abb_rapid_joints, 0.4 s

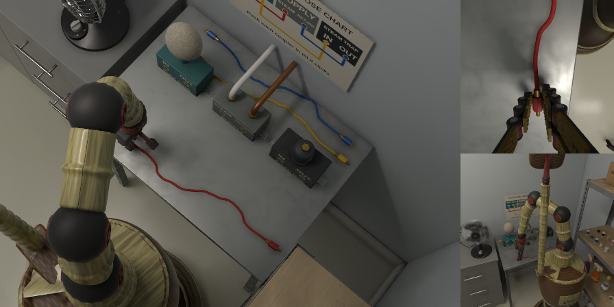R joints -40 13 53 99 29 13 -89, 346 301 846, -3 12 -99, -99 -17 1, 17. Torso joints 311. Camera 88 -275 2681, 23 18 -96, 73 -69 5
MoveAbsJ [-39.6,13.0,53.1,99.3,29.1,12.9,-88.5], vmax, fine, tool0;
g_MoveTo 17.5;
Set_torso [311.1];

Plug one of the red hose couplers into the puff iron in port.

MoveAbsJ [-39.7,12.2,50.3,101.7,26.4,13.7,-85.2], vmax, fine, tool0;
g_MoveTo 0.0;
